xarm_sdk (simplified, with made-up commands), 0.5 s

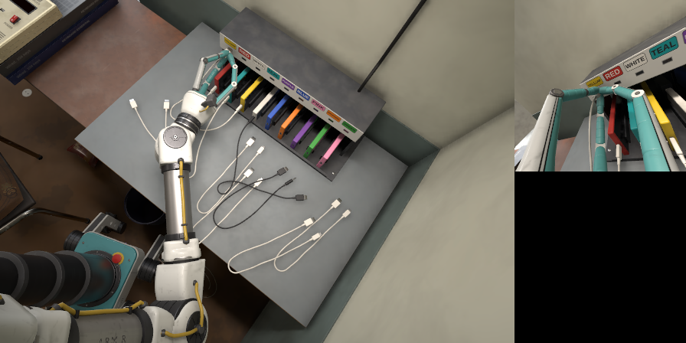R 676 -266 151, 100 -7 -1, -4 -48 -88, 1, tips 0 -8 198, 3 0 197, -8 5 199. Base. Camera 180 -464 841, 32 3 -95, 33 -94 8
arm.set_servo_cartesian([676.4, -266.4, 151.4, -90.4, -28.7, -94.0])
arm.set_gripper_position(6)
arm.move_thumb(0.0, -7.5, 197.9)
arm.move_index(3.4, 0.3, 197.2)
arm.move_middle(-8.5, 5.4, 198.8)
base.move(0.0, 0.0, 0.0)

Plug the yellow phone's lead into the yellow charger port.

arm.set_servo_cartesian([675.1, -265.1, 150.9, -90.4, -28.7, -95.0])
arm.set_gripper_position(0)
arm.move_thumb(-1.0, 3.2, 194.1)
arm.move_index(-2.9, -3.4, 194.8)
arm.move_middle(3.5, -6.6, 192.8)
